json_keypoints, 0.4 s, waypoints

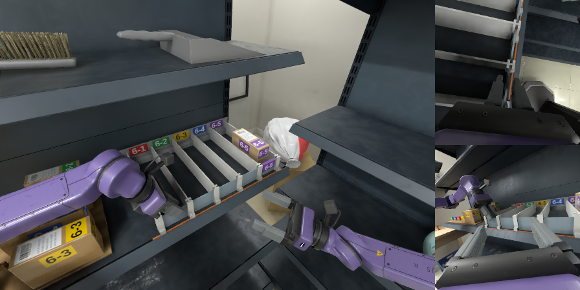R 473 -119 967, 40 90 15, 91 -41 1, 94. L 484 115 956, 28 -42 -86, -83 -55 0, 22. Base. Head 0 34. Camera 139 0 1400, 82 0 -57, 0 -100 0
{"right": {"points": [424.0, -226.9, 948.9, 420.7, -95.4, 966.8, 524.4, -142.0, 967.4]}, "left": {"points": [450.5, 165.5, 1059.8, 466.3, 103.6, 956.1, 501.3, 126.9, 956.0]}, "base": [0.0, 0.0, 0.000], "head": [0.001, 0.602]}

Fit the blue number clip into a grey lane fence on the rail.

{"right": {"points": [423.9, -226.9, 949.0, 420.4, -95.3, 966.8, 524.4, -142.0, 967.4]}, "left": {"points": [433.9, 200.3, 1101.0, 451.0, 135.6, 999.2, 486.3, 158.5, 999.3]}}
